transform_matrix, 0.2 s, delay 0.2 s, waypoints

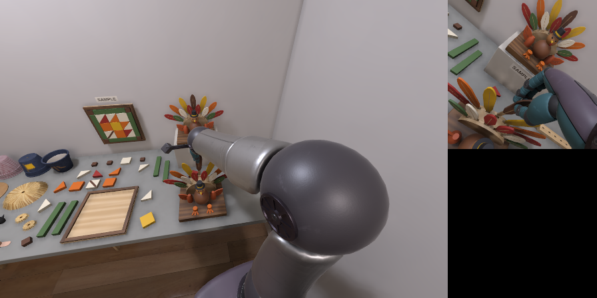R 530 61 207, 11 -1 -99, 99 -10 11, 0, tips 15 38 124, 24 52 125, 6 52 125, -10 43 56, -22 42 51. Base. Head -20 40. Camera 21 125 681, 72 -26 -64, -34 -94 0
matrix: 0.096 0.990 0.106 0.530 0.995 -0.095 -0.012 0.061 -0.002 0.107 -0.994 0.207; gripper: 0.000; thumb: 0.015 0.038 0.124; index: 0.024 0.052 0.125; middle: 0.006 0.052 0.125; ring: -0.010 0.043 0.056; little: -0.022 0.042 0.051
base: 0.000 0.000 0.000
head: -0.342 0.697

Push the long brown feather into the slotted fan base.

matrix: 0.113 0.989 0.093 0.528 0.993 -0.109 -0.047 0.064 -0.036 0.098 -0.995 0.205; thumb: 0.016 0.051 0.119; index: 0.022 0.046 0.123; middle: 0.006 0.045 0.122; ring: -0.010 0.043 0.055; little: -0.021 0.042 0.051
head: -0.339 0.699
